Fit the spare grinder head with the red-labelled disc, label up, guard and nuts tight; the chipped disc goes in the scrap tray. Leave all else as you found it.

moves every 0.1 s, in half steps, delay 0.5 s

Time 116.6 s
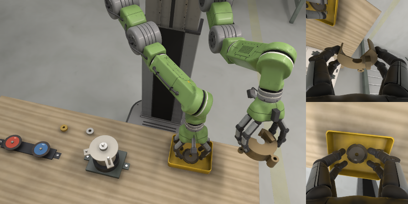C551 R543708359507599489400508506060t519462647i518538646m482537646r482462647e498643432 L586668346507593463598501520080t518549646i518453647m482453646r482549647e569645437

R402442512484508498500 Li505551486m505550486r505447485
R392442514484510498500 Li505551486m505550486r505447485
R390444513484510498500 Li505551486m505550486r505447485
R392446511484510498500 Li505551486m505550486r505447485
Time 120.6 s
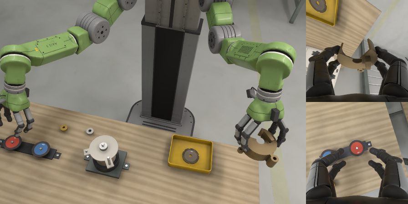C551 R388694371474590466414494550061t519461647i518538646m482538646r482461647e451650453 L586668346507593463598501520080t518549646i518453647m482453646r482549647e570645436

R488514486520500485500 Li505551486m505550486r505447485
R482524478531500476500 Li505551486m505550486r505447485
R478528473537500473500 Li505551486m505550486r505447485
R480526474533500475500 Li505551486m505550486r505447485
R485524483525500481500 Li505551486m505550486r505447485
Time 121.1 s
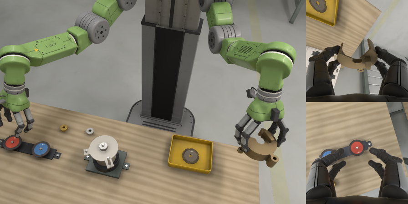C551 R388695371476592470414494550061t519461647i518538646m482538646r482461647e449648450 L586668346507593463598501520080t518549646i518453647m482453646r482549647e570645436

R492522494514500488500 Li505551486m505550486r505447485
R500520500e483498479 Li505551486m505550486r505447485e500498497
R503518502e497514495 Li505551486m505550486r505447485e500496497
R503514502499500502500 Li505551486m505550486r505447485
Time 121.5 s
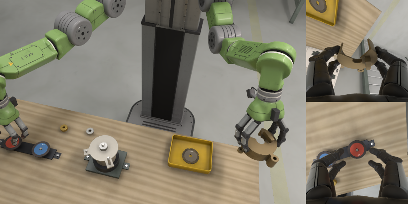C551 R384703365497600496413499549061t519461647i518538646m482538646r482461647e435635432 L585668346507593463598501520080t518549646i518453647m482453646r482549647e570645436

Li505551486m505550486r505447485
Li505551486m505550486r505447485
Li505551486m505550486r505447485
Li505551486m505550486r505447485
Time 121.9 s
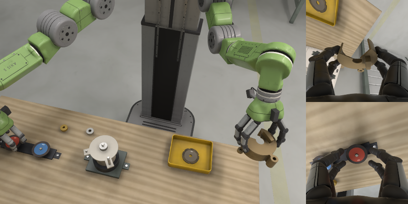C551 R383707365500600500413500549061t519461647i518538646m482538646r482461647e430632426 L586668346507593463598501520080t518549646i518453647m482453646r482549647e569645437

Rt500505500i500496501m500496501r500505500 Li505551486m505550486r505447485
Rt500510500i500490501m500490501r500510500 Li505551486m505550486r505447485
R500498503t500512500i500488500m500488500r500512500 Li505551486m505550486r505447485
Rt500513500i500487500m500488500r500512500 Li505551486m505550486r505447485
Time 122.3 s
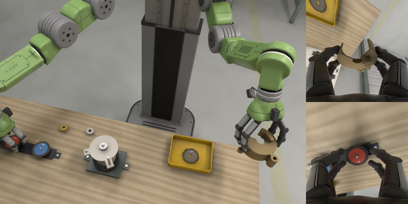C551 R383708365500600500413500549061t519461647i518538646m482538646r482461647e430632426 L586668346507593463598501520080t518549646i518453647m482453646r482549647e569645437

Rt500502499i500497499m500497499r500503499 Li505551486m505550486r505447485
Rt500507498i500490498m500490498r500510498 Li505551486m505550486r505447485
Rt500508498i500488497m500487497r500513497 Li505551486m505550486r505447485
Rt500509498i500487497m500486497r500514497 Li505551486m505550486r505447485
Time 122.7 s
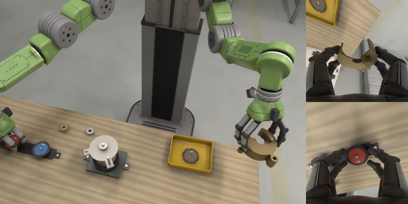C551 R383708365500600500413500549045t519470647i518531647m482531647r482469647e430633426 L586668346507593463598501520080t518549646i518453647m482453646r482549647e569645437

Rt500509498i500485496m500485496r500516496 Li505551486m505550486r505447485
Rm500484495r500517495 Li505551486m505550486r505447485
Rt500509497 Li505551486m505550486r505447485
R502498504 Li505551486m505550486r505447485
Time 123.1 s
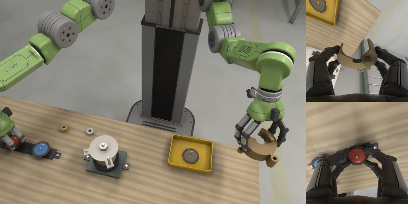C551 R383708365500600500413500549034t519476646i518526647m482527647r482472647e430632425 L586668346507593463598501520080t518549646i518453647m482453646r482549647e569645437

R502488504 Li505551486m505550486r505447485
R502474501 Li505551486m505550486r505447485
R502462501 Li505551486m505550486r505447485
R506458502 Li505551486m505550486r505447485
R512460501496500502500 Li505551486m505550486r505447485
R528466499488498506500 Li505551486m505550486r505447485
R554470496479496511500 Li505551486m505550486r505447485
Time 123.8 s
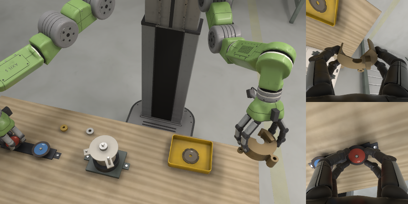C551 R383706365500600500413500549034t519476646i518526647m482527647r482472647e430632426 L585668346507593463598501520080t518549646i518453647m482453646r482549647e569645437

R578472495472496516500 Li505551486m505550486r505447485
R599468491465494518500 Li505551486m505550486r505447485
R611462488466492517500 Li505551486m505550486r505447485
R611454488473492512500 Li505551486m505550486r505447485
